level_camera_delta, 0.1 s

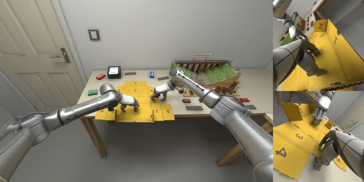R 157 619 594, -10 100 -1, -99 -10 -2, 28, tips 15 20 122, 17 81 123, 7 47 81, -11 44 71. L -46 611 496, -1 99 15, -98 2 -19, 59, tips 13 -14 134, 24 -89 135, 6 -88 136, -11 -89 131. Base. Camera 1480, 0 66 75, 100 0 0

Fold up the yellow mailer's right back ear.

R500505504500502500499t500500500i500500500m500500500r500500500 L499509500500500501508t499504500i501492501m500500500 B500500500
